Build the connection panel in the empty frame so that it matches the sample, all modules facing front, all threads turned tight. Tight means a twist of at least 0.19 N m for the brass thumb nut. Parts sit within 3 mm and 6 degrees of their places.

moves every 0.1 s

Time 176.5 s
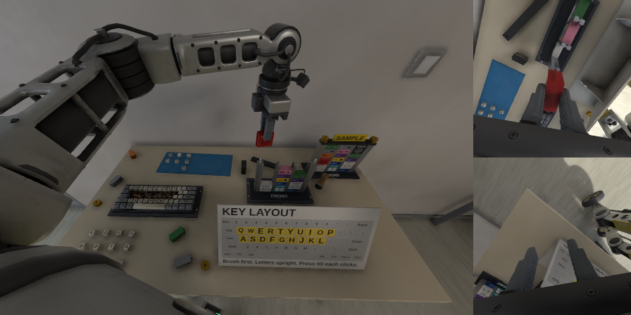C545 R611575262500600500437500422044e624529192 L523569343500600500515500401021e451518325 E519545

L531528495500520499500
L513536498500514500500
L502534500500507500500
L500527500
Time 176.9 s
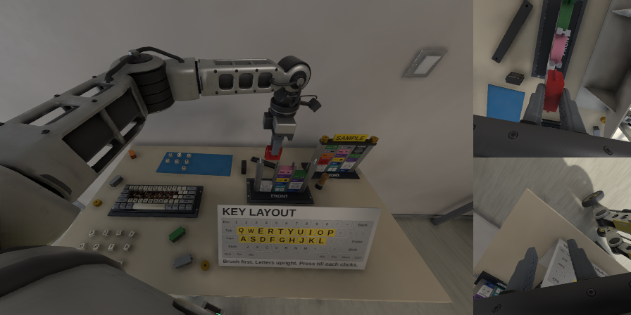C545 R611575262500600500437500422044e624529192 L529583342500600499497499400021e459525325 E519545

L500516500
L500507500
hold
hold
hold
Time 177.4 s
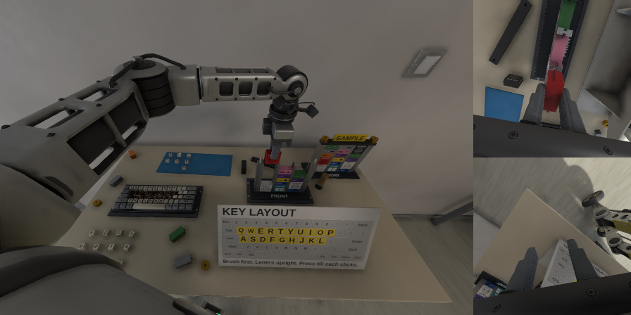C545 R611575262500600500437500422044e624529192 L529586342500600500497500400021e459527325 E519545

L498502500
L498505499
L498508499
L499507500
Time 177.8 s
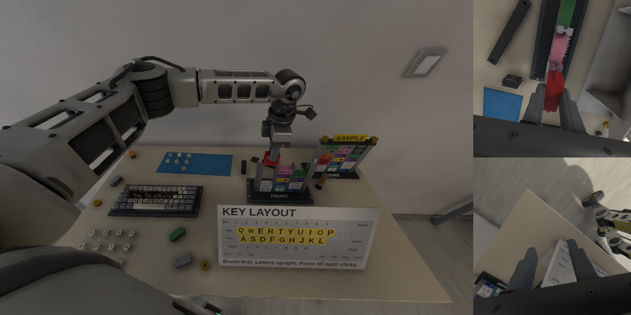C545 R611575262500600500437500423044e624529192 L528588342500600500497500400021e458528325 E519545

L499505500
hold
hold
hold
L500507500
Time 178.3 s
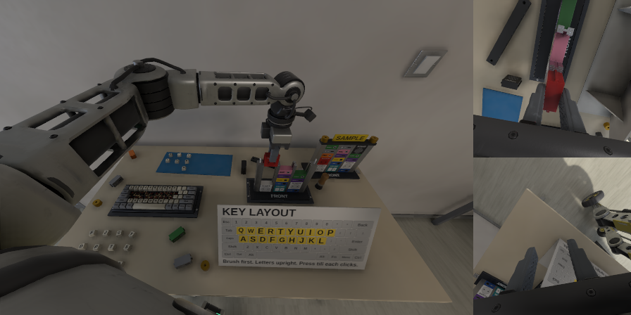C545 R611575262500600500437500423044e624529192 L528589342500600500497500400021e458529325 E519545

L500515500
L499526500
L499533500
L499535500
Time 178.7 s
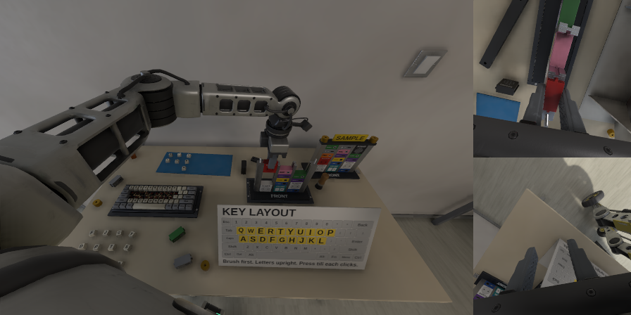C545 R611575262500600500437500422044e624529192 L528599342500600500498500400021e459534325 E519545

L499532500
L499525500
L499517500
L499508500
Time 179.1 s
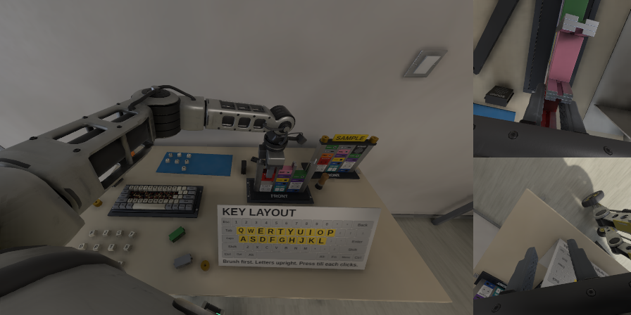C545 R611575262500600500437500422044e624529192 L528610342500600500498500400021e460539324 E519545

hold
hold
L499500500500500500523
hold
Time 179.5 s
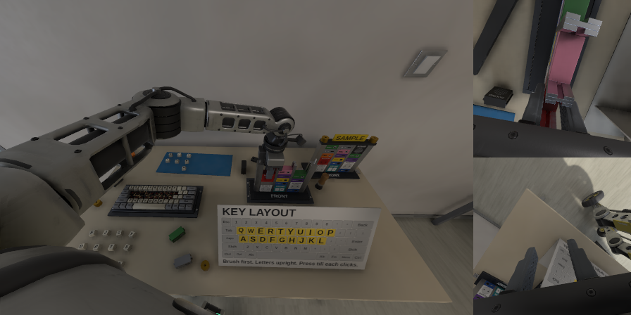C545 R611575262500600500437500422044e624529192 L528610342500600500498500400038e460540324 E519545

hold
hold
L501498500
L501492500
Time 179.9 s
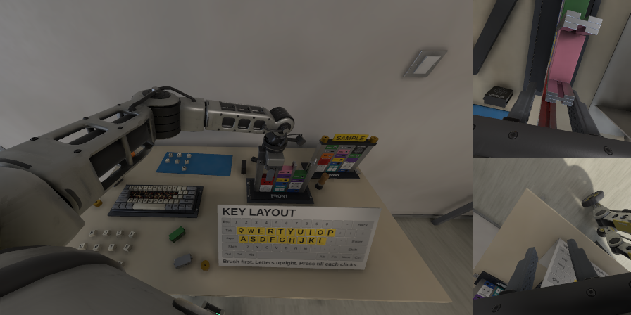C545 R611575262500600500437500422044e624529192 L528610342500600500498500400044e460540324 E519545

L500483500
L500470501
L500457501
L500446500500497500500
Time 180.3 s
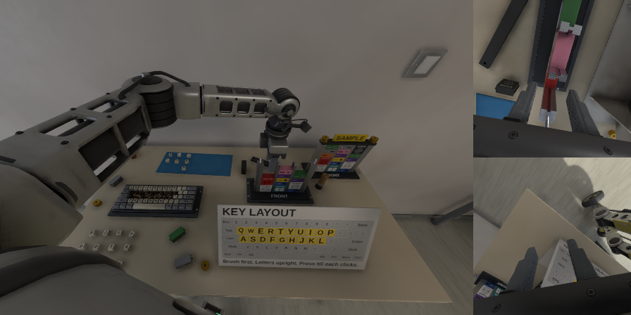C545 R611575262500600500437500422044e624529192 L528595342500600500498500400044e459533325 E519545

L496442500500492500500
L477455501500488500500e476475502
L456474503500484500500e459483502
L443494504500484500500e446494499
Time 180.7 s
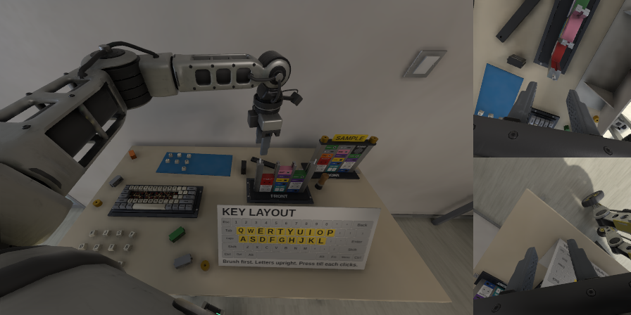C545 R611575262500600500437500422044e624529192 L516579343501600501518501402044e448523326 E519545

L439507504499486500500
L438514504499487501500
L438516504500487501500
L438517504500487501500
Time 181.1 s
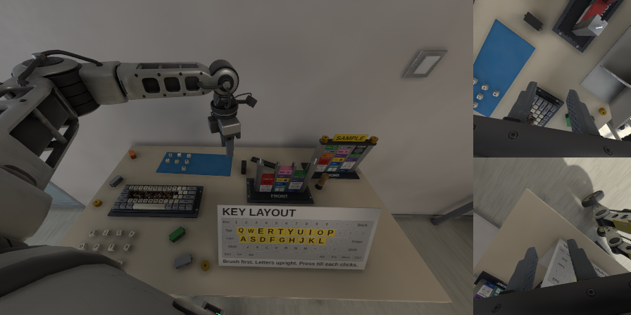C545 R611575262500600500437500422044e624529192 L489584345500600501537500407044e424525322 E519545

L438516504500488500500
L439516504500488500500
L439516504499487500500
L438516505500487501500
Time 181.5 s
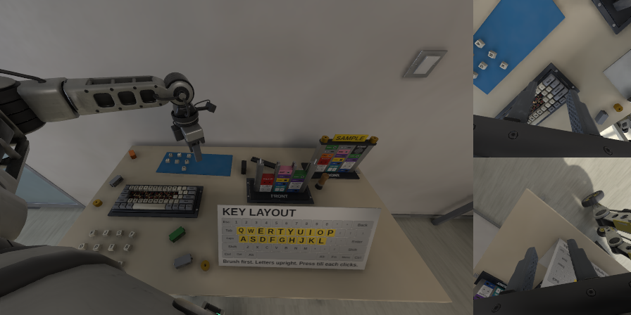C545 R611575262500600500437500423044e624529192 L466590346501600500552500414044e403529311 E519545

L438516504500488501500e465502469
L439516504500488500500e470499470
L439515505500487500500
L438515505500487500500
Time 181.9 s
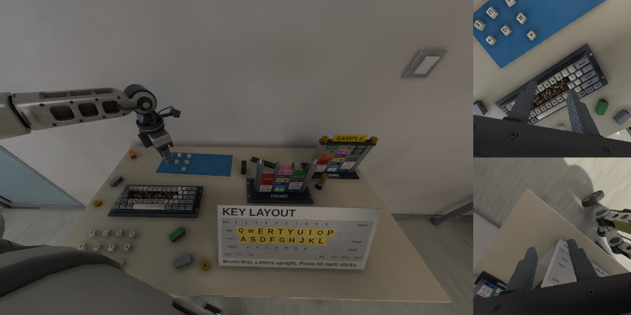C545 R611575262500600500437500422044e624529192 L436598348500600500569500427044e389530297 E519545

L438516504500488501500
L438516504500488501500
L439516504500487500500
L439515504500487500500
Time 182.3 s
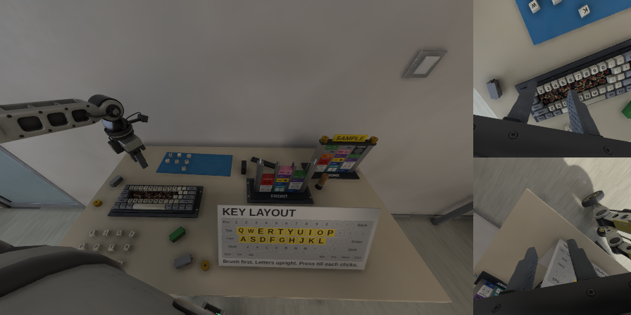C545 R611575262500600500437500422044e624529192 L409605350500600500581500442044e383530287 E519545

L438515504500487501500
L438516505500488501500
L440516504500488500500
L446515504501489500500
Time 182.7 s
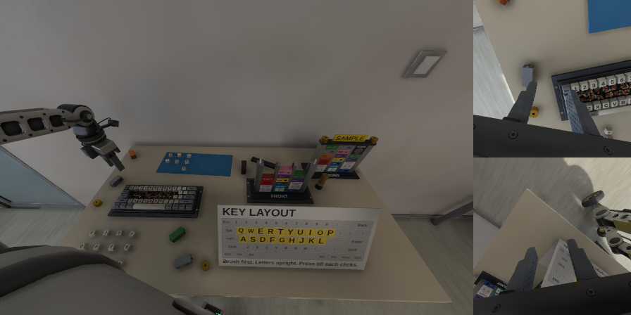C545 R611575262500600500437500422044e624529192 L383612351500600499591499457044e381531284 E519545

L455514503501491501500
L472515502500494501500
L487515501
L496509501
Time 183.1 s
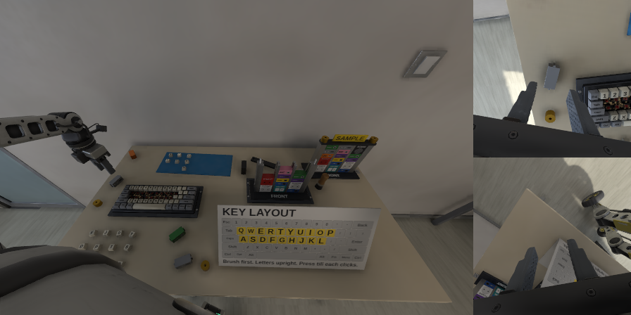C545 R611575262500600500437500423044e624529191 L372618352500600500593500464044e383533287 E519545

hold
hold
hold
L500500500
L500505500500499500500
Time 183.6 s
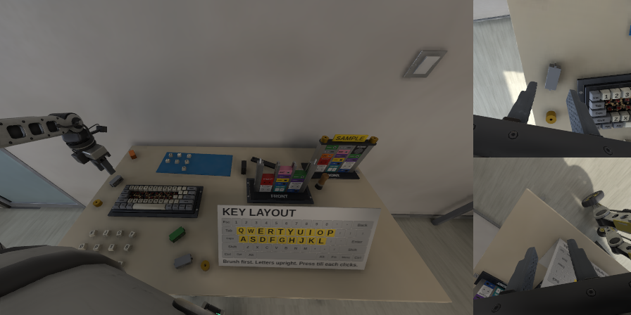C545 R611575262500600500437500422044e624529192 L372618352500600500593500464044e383533287 E519545

L501512499
L502522499
L501532499
L500533499e510511513
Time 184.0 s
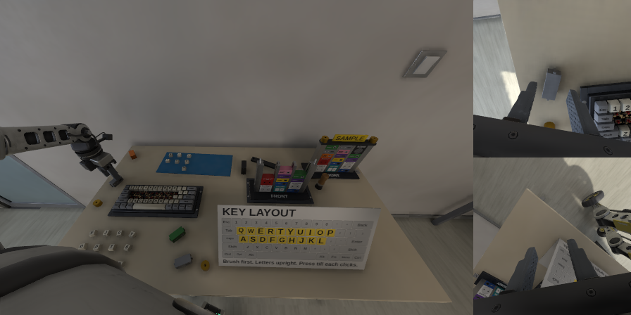C545 R611575262500600500437500422044e624529192 L372629352500600500594500465044e385536291 E519545

L500525499e509507512
L500514500e506504507
L500506500e502504502
Le500502499
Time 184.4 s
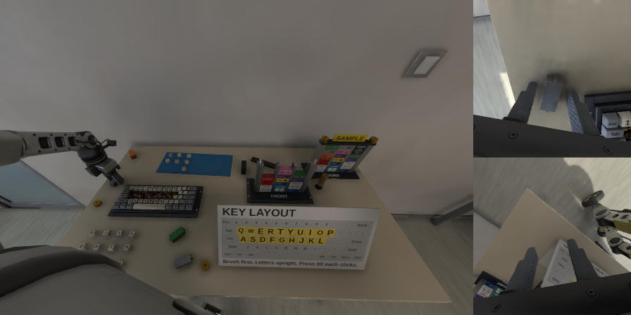C545 R611575262500600500437500422044e624529192 L373635352500600500594500465044e388539294 E519545

hold
hold
L500500500500500500460
L500500500500500500460
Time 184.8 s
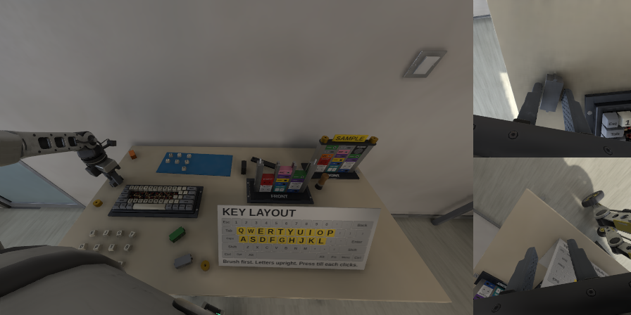C545 R611575262500600500437500422044e624529192 L372635352500600500594500465029e388539294 E519545

L500500500500500500470
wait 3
L500496500
L500488500
L505478500500502499500
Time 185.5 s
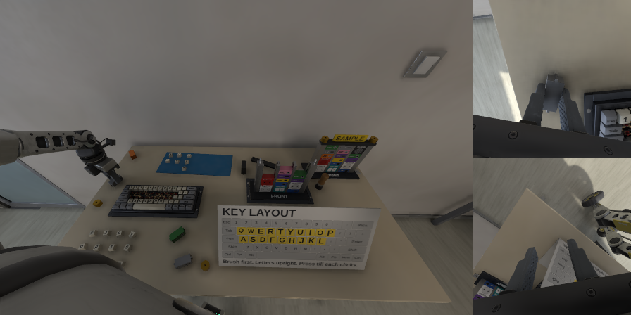C545 R611575262500600500437500423044e624529192 L373633352500600500594500465021e387538293 E519545

L512468499500506499500
L527466499500510500500
L545470498500512500500
L557475497500512500500
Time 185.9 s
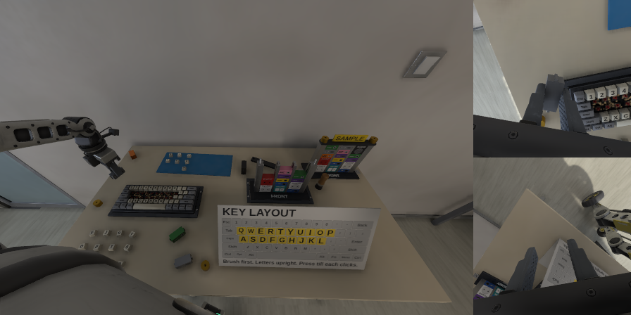C545 R611575262500600500437500423044e624529192 L384619351500600500588500453021e383532286 E519545

L560478496500512500500
L561480496500513499500
L562481496499513499500
L562481496499512500500
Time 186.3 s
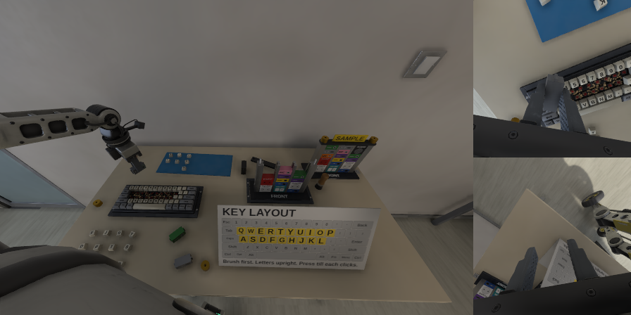C545 R611575262500600500437500422044e624529192 L407611350500600501579500439021e383531287 E519545

L562481496500512500500
L562480496500512499500e514497523
L562481496499512499500e518495527
L561481497499512500500e522495529
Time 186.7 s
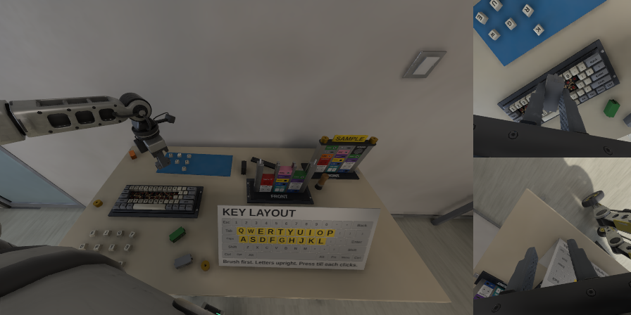C545 R611575262500600500437500422044e624529192 L437602348500600500565500424021e389531296 E519545

L561481496500513500500e525495530
L562480496500513499500e530495531
L561480496500512499500
L561480497500512500500
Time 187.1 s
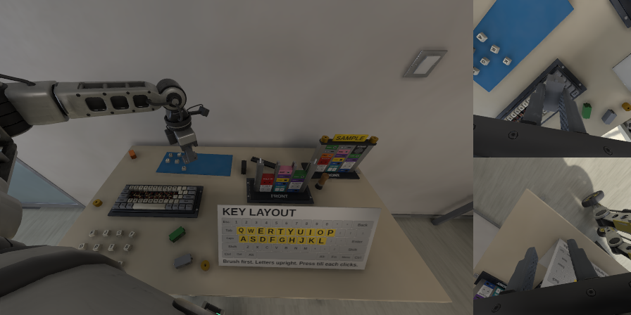C545 R611575262500600500437500423044e624529192 L463593346500600500550500413021e402528309 E519545

L561481497500512500500
L562481496500512500500
L561481496500512499500
L561480497500512499500
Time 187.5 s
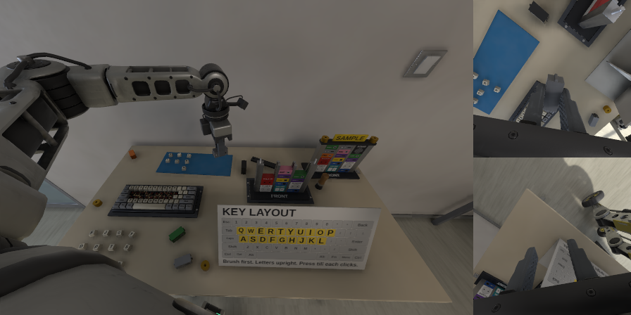C545 R611575262500600500437500423044e624529192 L490584345500600500534500406021e422526321 E519545

L561480497500512500500e554487514
L562480496500512500500
L562480496500512500500
L562482496500513499500
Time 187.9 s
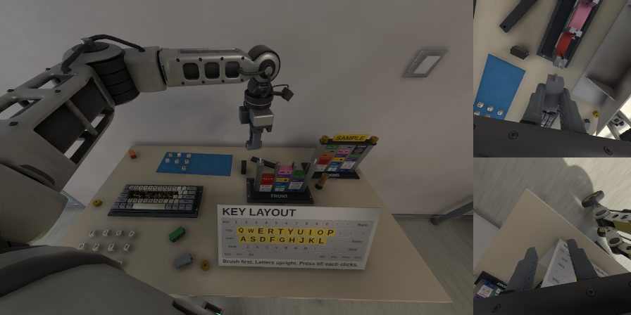C545 R611575262500600500437500422044e624529192 L513577344500600499518499402021e447521326 E519545

L562485497500513499500
L555499497501511499500
L543520497501508500500
L526535498500505500500
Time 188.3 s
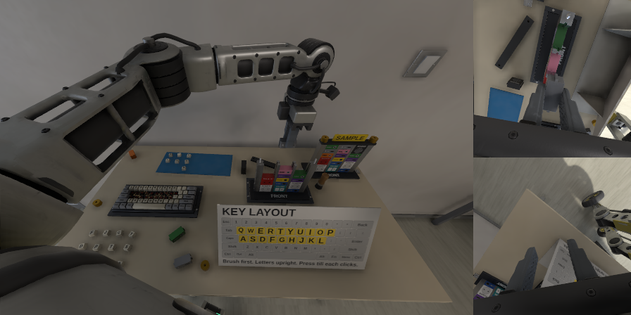C545 R611575262500600500437500422044e624529192 L538574342500600499501499400021e470521322 E519545

L511539500
L502533501
L499525501
L499515500
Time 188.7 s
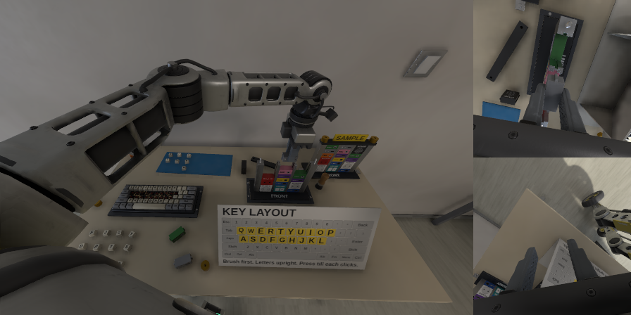C545 R611575262500600500437500422044e624529192 L543589342500600499498499400021e474529322 E519545

L499507500
hold
hold
L500500500
L500501500501501500500
